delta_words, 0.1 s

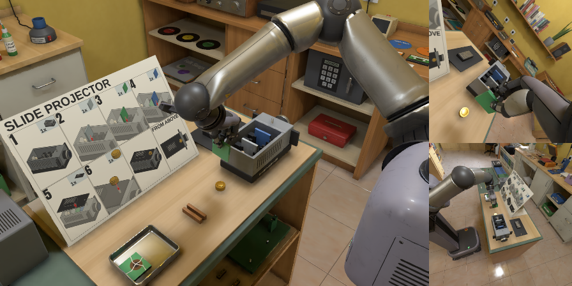R 16 514 661, 1 100 9, 66 -8 75, 2, tips 13 32 104, 20 47 105, 5 47 105, -8 35 49. Base. Camera 1483, 0 62 79, 100 0 0

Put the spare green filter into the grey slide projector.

R right 47 up 1 away 55 tipaway 1 tipleft 1 close 2t501506498i499498499m500498499r500500501 B500500500
